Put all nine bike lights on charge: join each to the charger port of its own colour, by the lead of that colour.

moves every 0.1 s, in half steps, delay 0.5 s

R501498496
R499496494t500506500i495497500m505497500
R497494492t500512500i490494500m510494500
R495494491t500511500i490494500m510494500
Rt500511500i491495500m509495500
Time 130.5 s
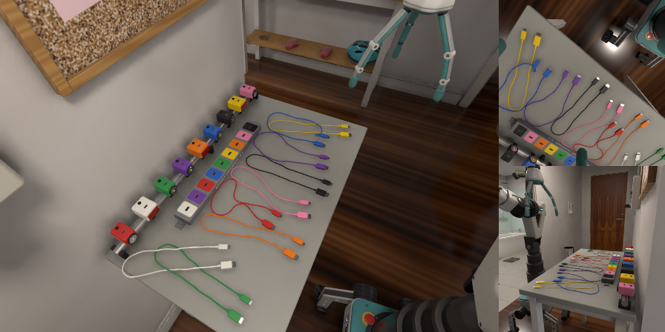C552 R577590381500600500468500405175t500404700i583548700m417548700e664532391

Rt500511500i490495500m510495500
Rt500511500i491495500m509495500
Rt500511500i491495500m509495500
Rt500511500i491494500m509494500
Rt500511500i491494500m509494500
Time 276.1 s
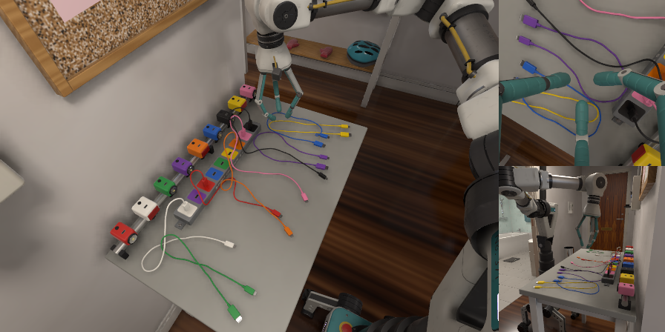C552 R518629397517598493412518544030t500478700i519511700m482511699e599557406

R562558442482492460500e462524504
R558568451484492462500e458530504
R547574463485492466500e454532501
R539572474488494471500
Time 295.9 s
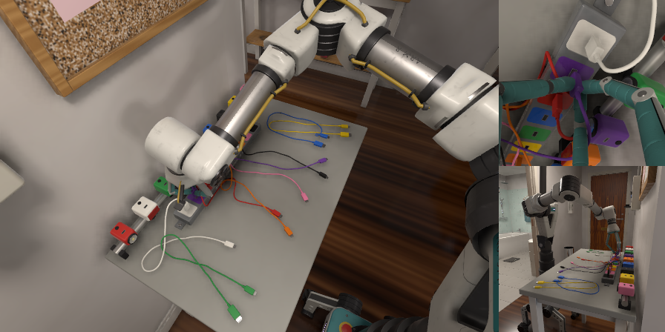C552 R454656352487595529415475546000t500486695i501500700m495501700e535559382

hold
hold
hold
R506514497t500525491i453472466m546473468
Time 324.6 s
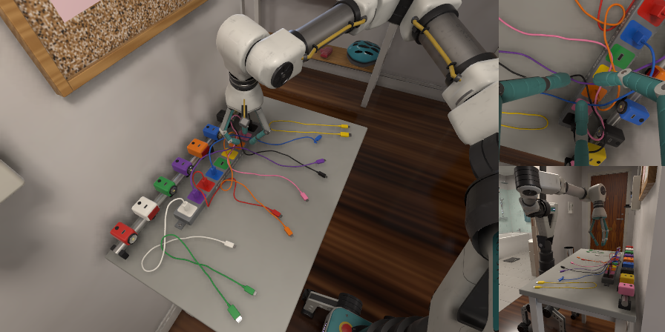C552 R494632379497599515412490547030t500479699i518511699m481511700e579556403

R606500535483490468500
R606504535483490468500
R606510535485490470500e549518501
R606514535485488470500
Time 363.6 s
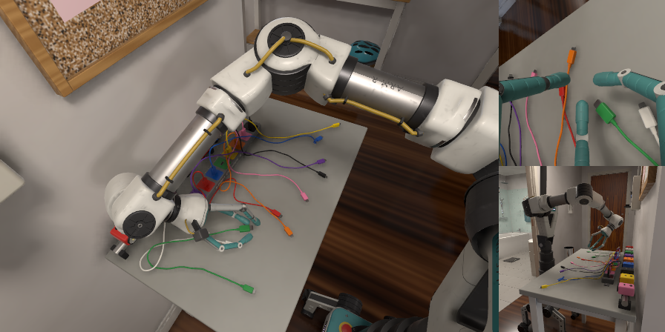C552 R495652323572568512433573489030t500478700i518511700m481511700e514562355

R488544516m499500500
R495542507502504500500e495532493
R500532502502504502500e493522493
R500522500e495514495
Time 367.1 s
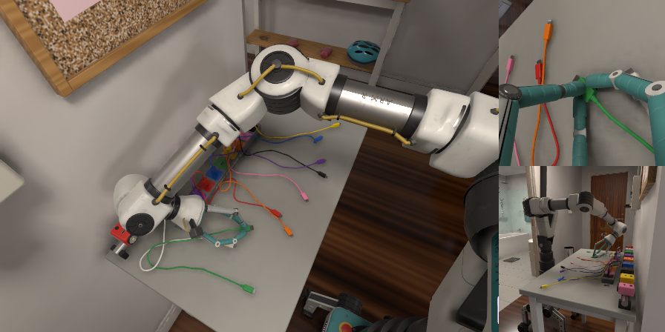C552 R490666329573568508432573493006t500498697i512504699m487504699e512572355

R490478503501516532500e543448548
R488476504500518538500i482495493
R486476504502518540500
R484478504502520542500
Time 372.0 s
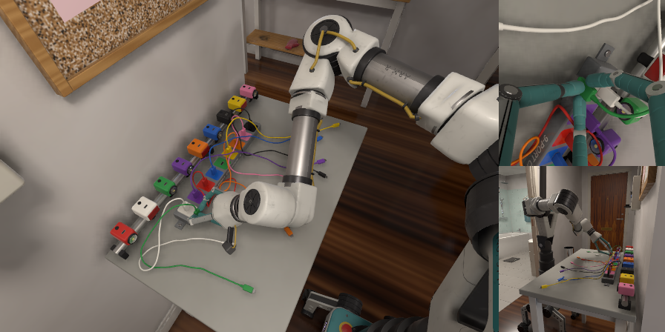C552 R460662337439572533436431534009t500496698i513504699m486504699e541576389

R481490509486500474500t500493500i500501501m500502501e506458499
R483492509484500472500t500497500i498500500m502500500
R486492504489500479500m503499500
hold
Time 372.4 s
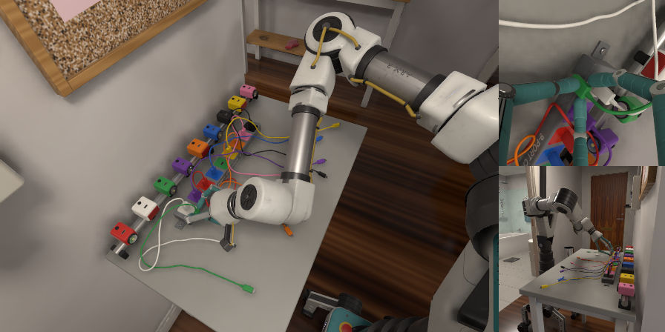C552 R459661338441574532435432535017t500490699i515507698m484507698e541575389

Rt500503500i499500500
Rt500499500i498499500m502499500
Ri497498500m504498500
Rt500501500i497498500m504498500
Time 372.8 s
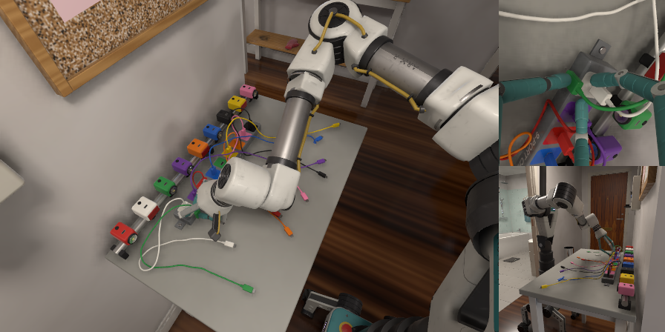C552 R457660339452584526426446540025t500479699i515508699m484509699e542569389

Rt500501500i497498500m504498500
Rt500501500i497498500m504498500
Ri497498500m504498500
Ri496498500m504498500
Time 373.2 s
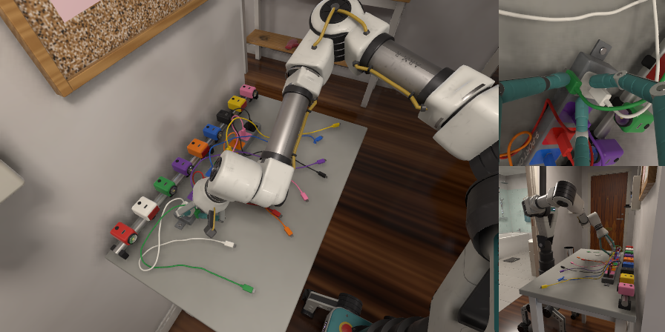C552 R457660339455586525425449541022t500477700i513507699m487507699e542567389

Rm504498500
Ri496498500m504497500
Ri496498500
Ri496498500
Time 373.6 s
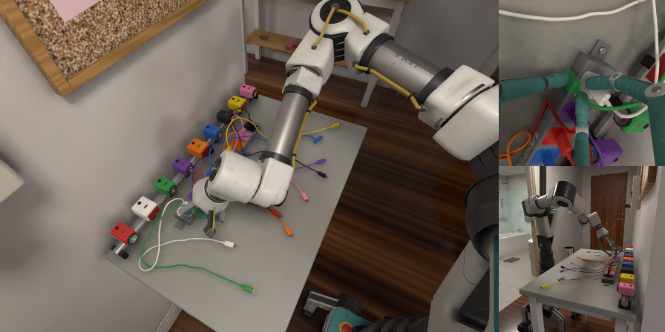C552 R457660339455586525425449541016t500477700i510505699m492505699e542567389

Rt500505499i495498498m506497498
Rt500508498i492496496m510495496
Rt500509498i491496496m510495496
hold
hold
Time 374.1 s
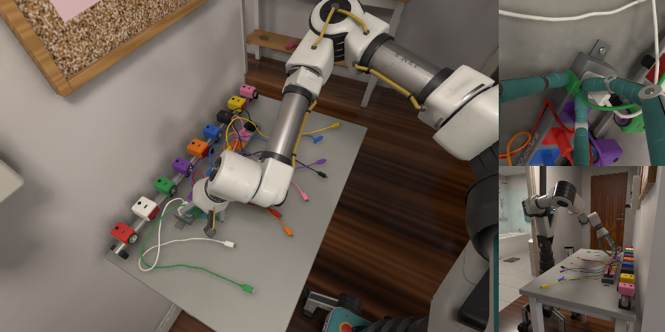C552 R457660339455586525425449541010t500477700i505502700m495501700e542567389

Rt500507498
R500498498
hold
R502498498
R503496495
R511484494498500498500
R523466493497500496500
R538444496495500493500
R551430505494500489500t500506498i490496496m511496495
R560422522492500487500t500507498i489495495m512495495e567442527
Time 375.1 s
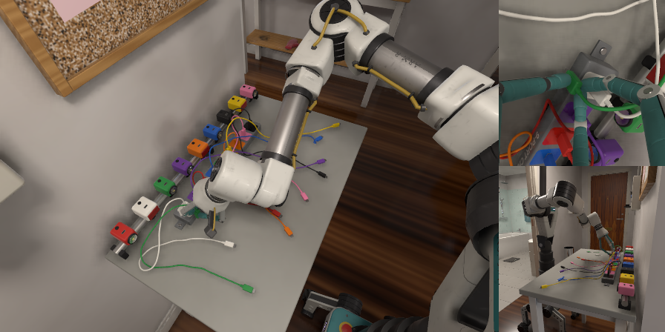C552 R457660339455586525425449541006t500480699i505501699m496500699e542567389

R566422539492500485500t500508498i487494495m514494494
R567428557491500483500t500509497i486494494m515493493
R567438571491500483500t500510497i485493493m516492492
R559452586491500481500t500511497i483492493m517492492
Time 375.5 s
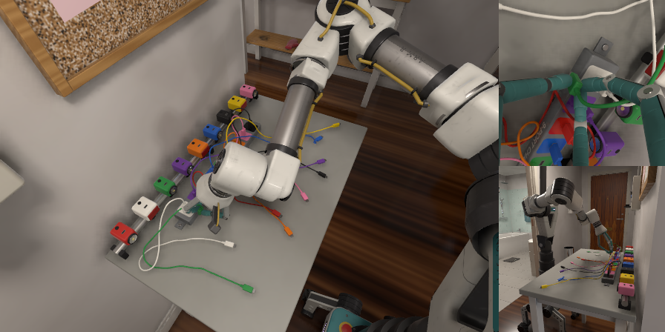C552 R461654339457587523423451542005t500481699i505501699m496500699e545564390

R550466596491500483500t500512497i482492492m518491491e597490528
R531484605491502483500t500513496i481491491m520490490e578502523
R514502607491502483500t500514495i479490490m521489489e553512517
R488522599493500483500t500515495i478489489m522488489e518518510
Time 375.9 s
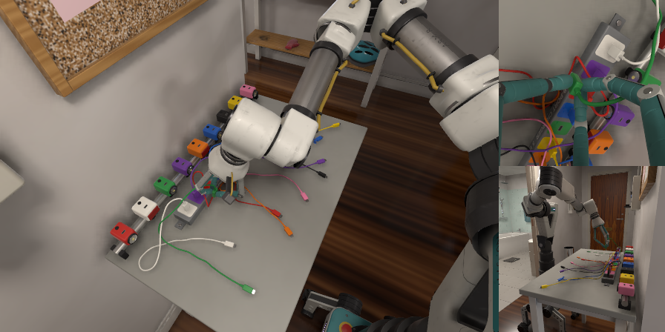C552 R473642346465592519419460544004t500482698i505501699m497500699e558555396

R468538586494500487500t500516495i477488489m524488488
R460544558497500490500i475488488m525487487
R465542535t500517494i474487487m526486486
R478528515t500518493i473486486m527485485
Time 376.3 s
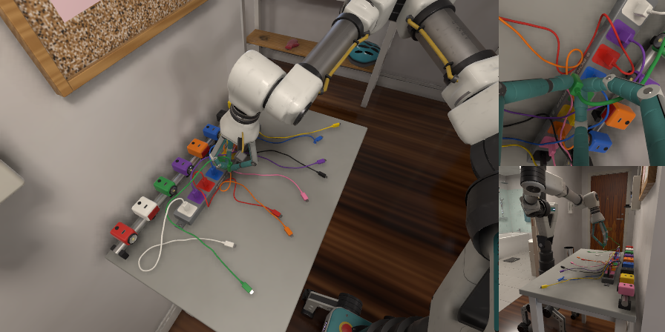C552 R481637363474596514416471546004t500483698i505501699m497500699e574553401

Rt500520493i472485485m529485484
Ri471485484m530484483
Rt500521492i469484483m531483482
Rt500522492i468483482m532482481
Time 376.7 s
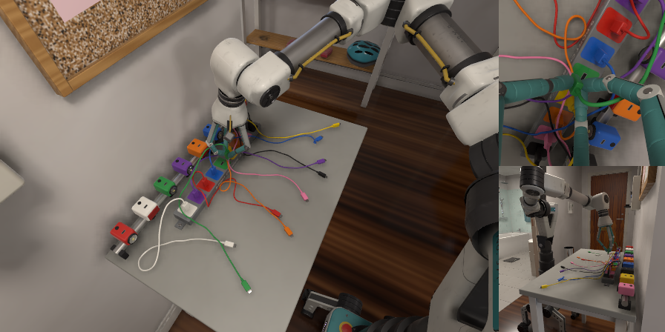C552 R476644376482598510414480547003t500484698i505501699m497501699e575556402

Rt500523491i467483481m533482480
R502498498t500524491i466482480m534481479
Rt500525490i465481479m536480478
R500502500t500526490i464481478m537480477
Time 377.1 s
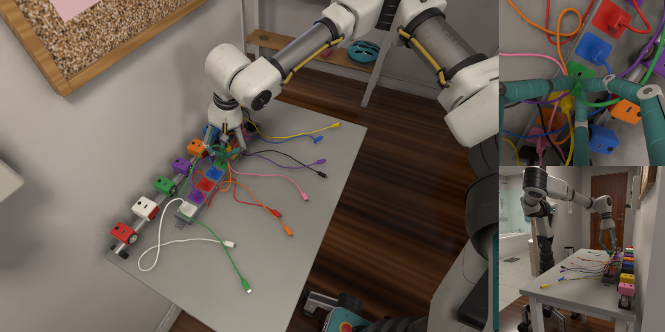C552 R474647378482598510414480547002t500484698i504501699m497501699e572558402

R496506501500502502500t500527489i463480477m538479476
R493510505498504502500t500528489i461479476m539478475
R489514508499506504500
R489518510497506505500
R490520512497506505500
R494520511497506505500
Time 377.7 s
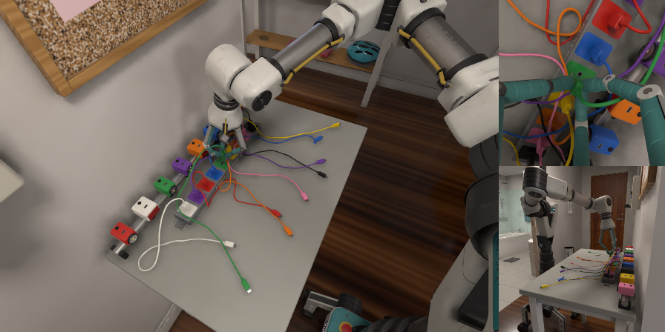C552 R474647378482598510414479547002t500485697i504501699m498501699e572558402

R495520509
R499516506499504504500
R501512504
R500506502
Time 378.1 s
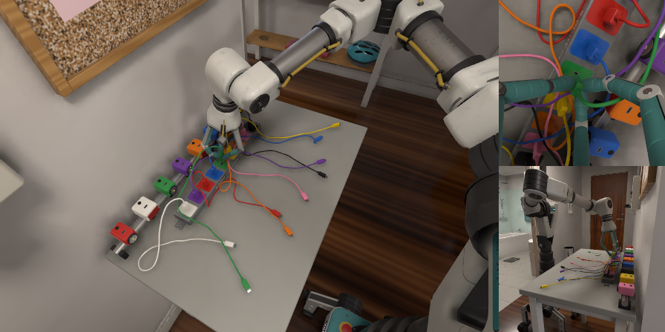C552 R472650380480598509416478550002t500485697i504501699m498501699e572560402

R500506500500502500500
hold
R500504498
R502504498e500500500
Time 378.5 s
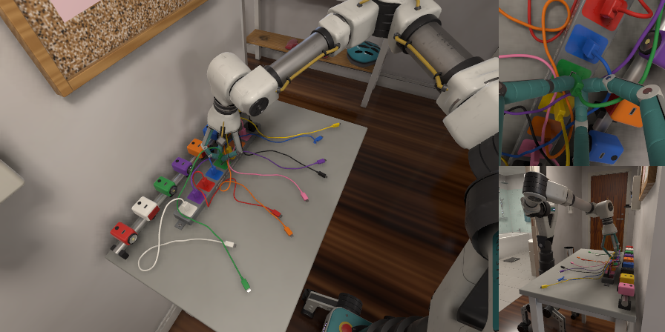C552 R471654382478597508418477552002t500485697i504501699m498501699e572562403

R502506498
R502506498
hold
hold
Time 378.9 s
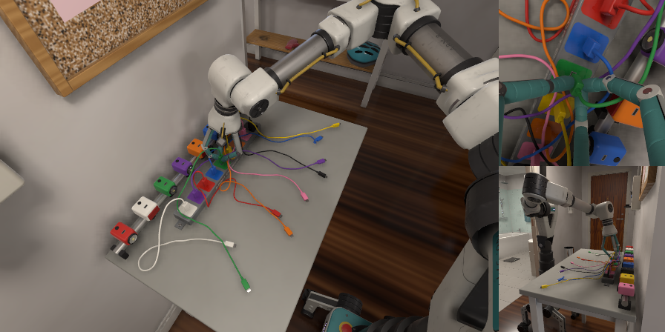C552 R471655382478597508418477553002t500485697i504501699m498501699e572563403

hold
Rt500536483i452474466m548473465
R504506497t500538482i450473464m550472463
R506510497i450472463m550471462
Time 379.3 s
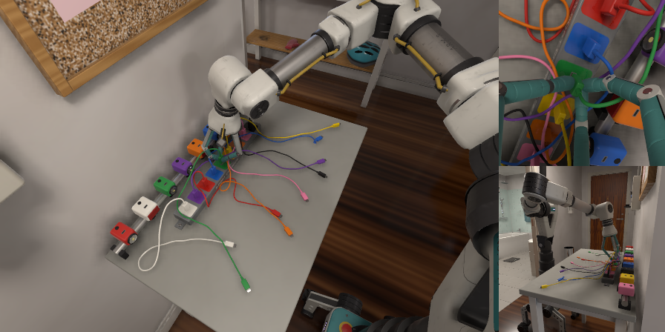C552 R471656382478597508419477553002t500485697i504501699m498501699e572563403

R508514497i450472463
R508520497
R509526495
R509528495
R510528497
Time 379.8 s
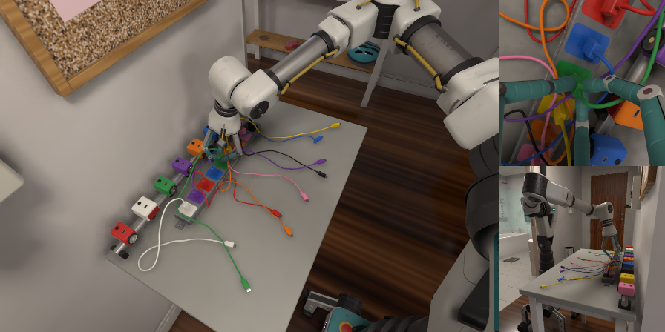C552 R471656382478597508419477553001t500486696i504502699m498502699e572563403

hold
hold
hold
hold
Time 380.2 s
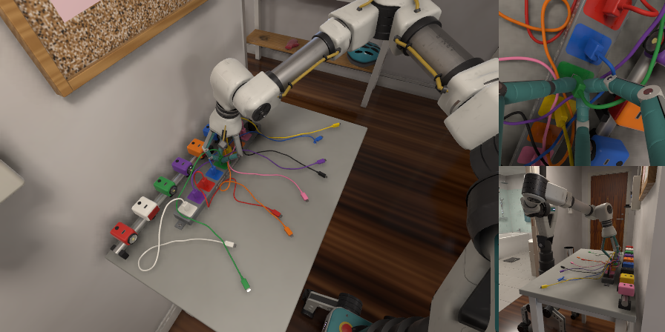C552 R471657382477597509419476553001t500488695i504503699m499503699e573564403

R502508498t500531487i454473468m545472467
R500500498t500517495i474485485m523484485
R498498498t500500502i501501498m496500498
R500498498t500495504i511506501m486506501
R500498498t500495503i512507501m484506501
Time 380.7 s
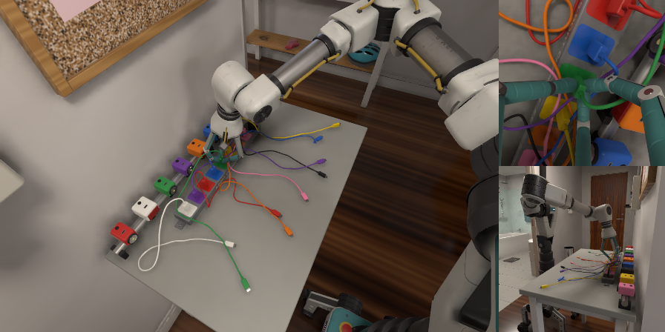C552 R472658382477597509419476553001t500488695i505503699m499503699e573565403

R500494498t500496502i511506502m485505502
R500486498t500499501i507504501m490504502
R502478498m493502501
R504466497t500501499e508480499
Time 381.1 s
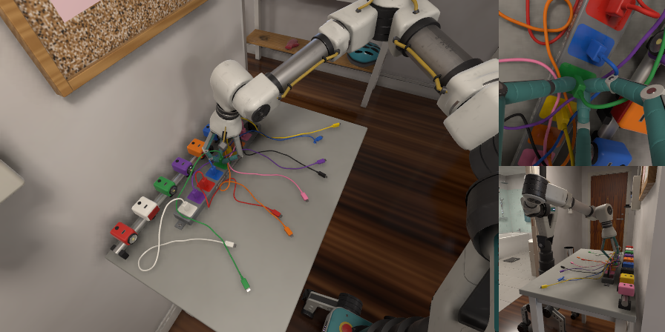C552 R472658382478597508418477553006t500486697i506504698m497505698e572564403

R507454493t500499499i502502500m495502501
R508440485m502500500
R508428475i498500500m504499500
R509420454500500498500i497498499m505498499
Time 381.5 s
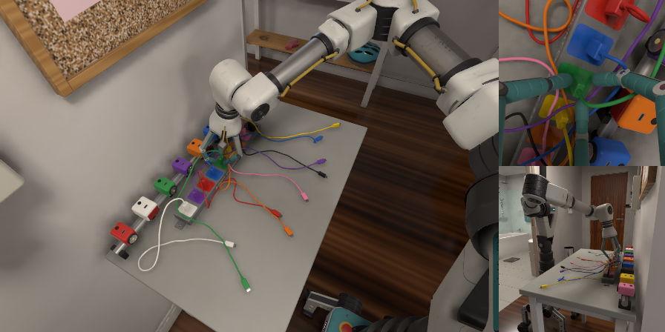C552 R471657382478597508418477553027t500481700i518510700m483510699e572564403

R510418432497502494500i497498500
R509426412492506487500e467454479
R508438402487510478500e447454471
R505452398482512472500e432460465
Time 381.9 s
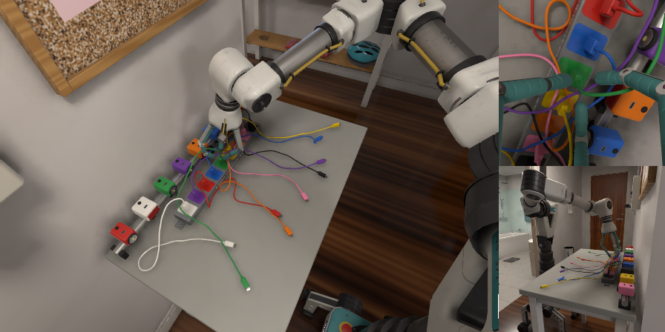C552 R472649381478597508419477553031t500481699i520512700m480511700e574560403

R503462398480512471500e430468464
R503472398480512471500
R505478396480512471500
R505484396478512471500
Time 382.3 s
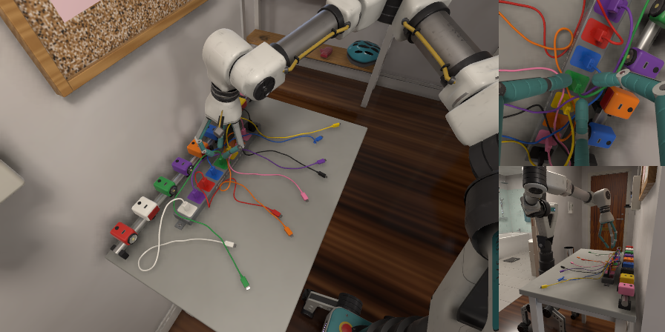C552 R474637370482598506419482555026t500481699i517510700m483510699e572554401

R505490394478512471500
R505494396476514473500
R505500396476514473500e443514470
R507506396476514475500e447516471
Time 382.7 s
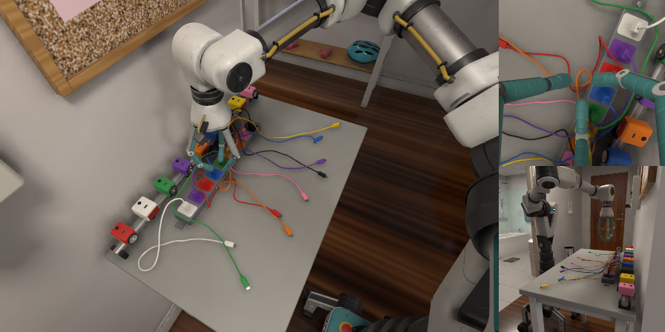C552 R476631352499600496422502562026t500481699i517510700m483510699e561547395

R507512396476512475500e450524473
R509520398474512475500e452534479
R510526400474514475500
R510534404472514476500
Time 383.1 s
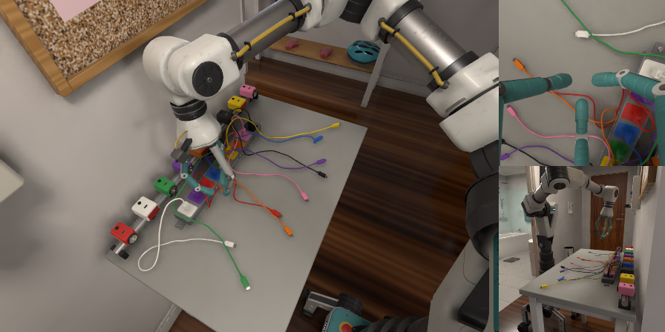C552 R479629331517597480430526567026t500481699i517510700m483510699e547547387

R511544407472514476500
R514556413473512478500
R515564421473512480500
R517568437475512481500e482574499
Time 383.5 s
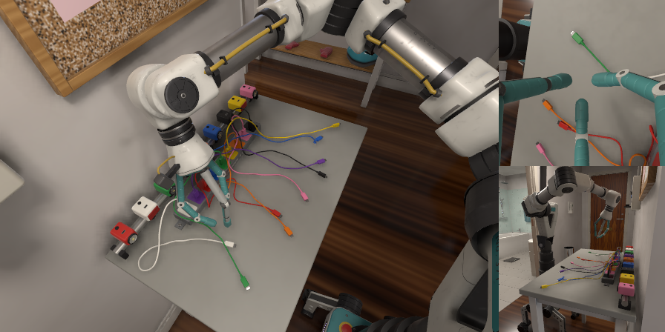C552 R481631315528590467439543567026t500481699i517510700m483510699e541550383

R515568453480510485500e488566500
R514562470486508490500
R513550480491504493500
R508532489
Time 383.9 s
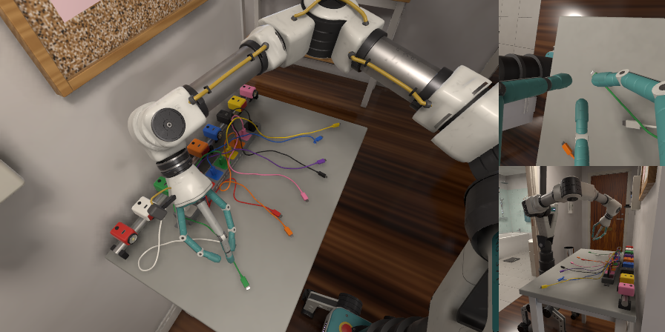C552 R483639299537579452451561563026t500481699i517510700m483510699e534559381

hold
hold
hold
hold
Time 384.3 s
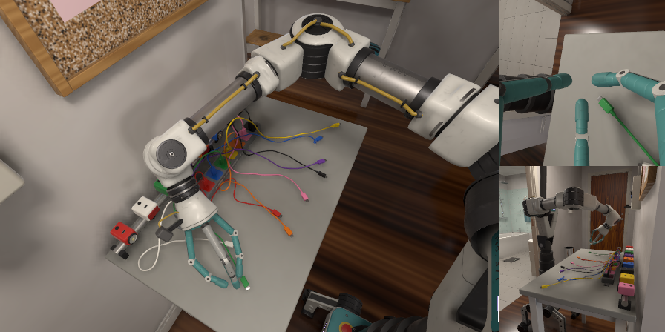C552 R486649291541570441461572558026t500481699i517510700m483510699e531571380

R505504505500502500500t500501500i497499499m501499500
R510510511t500506498i492495497m507496498
R515522520500504500500t500501500i498499500m501500500
R518530524500504500500t500504499i495497499m505497499
R516540524500504500500t500498501i503502501m498501501
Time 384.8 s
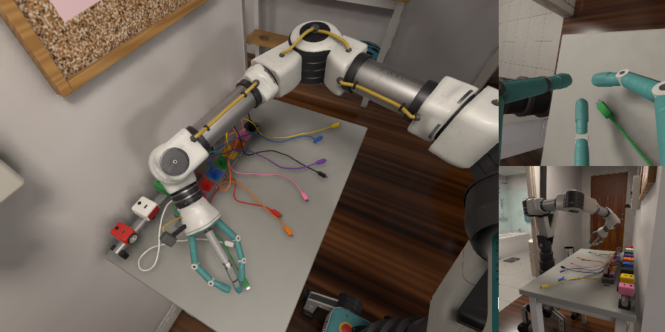C552 R487652290541568440462573557026t500481699i517510700m483510699e531574380

R513544520500504500500i503502501m498501501
R510546513500506500500t500498501e509520509
R507542505e507518505
R504530501500504500500
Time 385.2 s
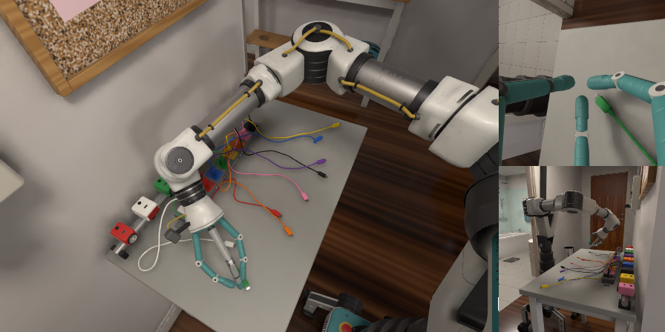C552 R488655292540568439463573557018t500484699i512507699m487508698e532575382

R502520500
R500510498502502500500
R500504498
hold
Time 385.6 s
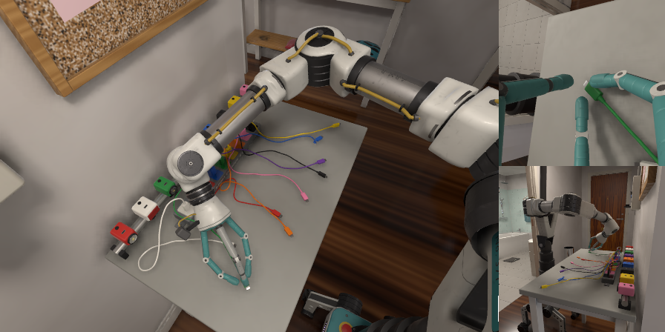C552 R490663296539568437464573558021t500483699i515509699m485508699e535579385

Rt500503500i498501501m502501501
Rt500505500i496500501m504500501
R501502496t500505500i496500500m505500500
Rt500505500i495499500m505499500
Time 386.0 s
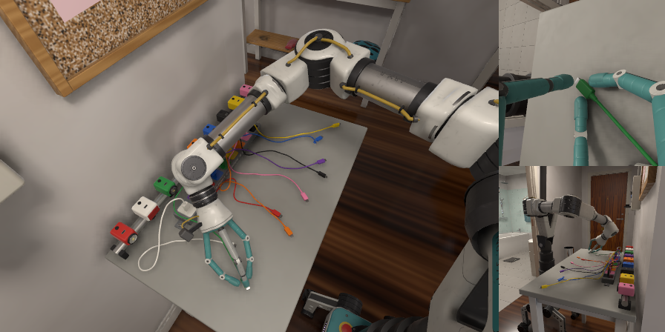C552 R490666296538568437465573558020t500483699i514507699m485507699e535581385

Rt500505500i499501500m501502500
Rt500505500
Rt500505500
Rt500505500m501502500
Rt500502499i495499499m505500499
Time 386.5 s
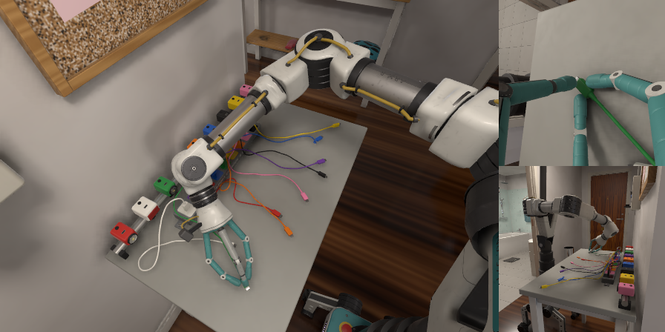C552 R490666296538568437465573559013t500487699i512505699m488505700e535580385

Rt500505497i489496496m511496496
Rt500509495i483493494m517493494
hold
Ri484493494m516494494
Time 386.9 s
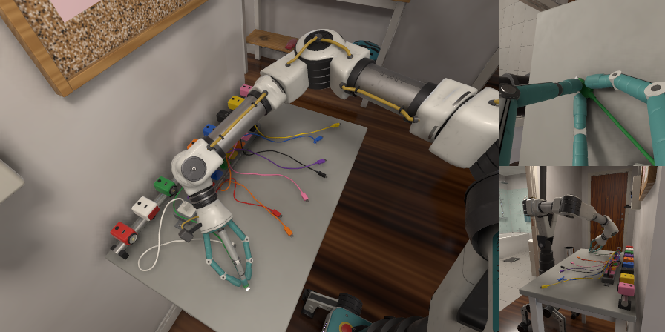C552 R490666296538568437465573559008t500494699i511504699m488504699e535581385

R502500498t500506498i483494494
hold
Rt500505498i483494493
Rm517494493
hold
R502502498
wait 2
R502496498i483496493m517496494
R502490498
R500480498502500502500
R496472501505498505500t500505499i482495494
R495466505511496508500t500504499
R493462509516492510500
R492460513522490513500i482494493m518495494
